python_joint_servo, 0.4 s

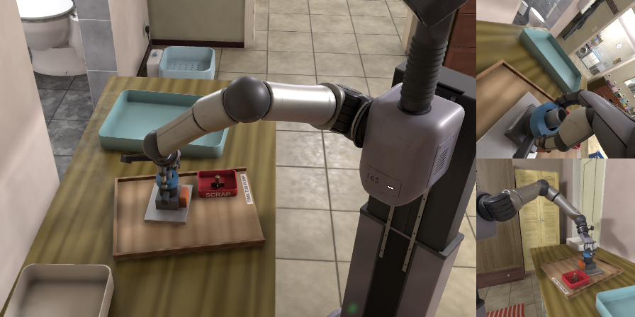R joints 118 9 -48 96 4 -43 104, 313 -503 108, 0 0 -100, -82 -57 0, 52, tips 12 6 104, 20 71 105, 5 70 105, -9 36 47. Torso joints 831. Base. Camera 1028 412 1070, -58 -54 -62, -69 73 1
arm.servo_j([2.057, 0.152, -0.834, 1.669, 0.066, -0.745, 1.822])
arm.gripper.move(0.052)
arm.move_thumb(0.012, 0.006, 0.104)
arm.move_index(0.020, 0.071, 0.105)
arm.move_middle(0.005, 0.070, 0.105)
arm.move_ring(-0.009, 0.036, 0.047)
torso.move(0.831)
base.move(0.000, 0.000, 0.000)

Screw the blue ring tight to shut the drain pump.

arm.servo_j([1.887, 0.410, -0.883, 1.174, 0.408, -1.471, 2.433])
arm.gripper.move(0.038)
arm.move_thumb(0.015, 0.030, 0.101)
arm.move_index(0.019, 0.060, 0.104)
arm.move_middle(0.005, 0.060, 0.103)
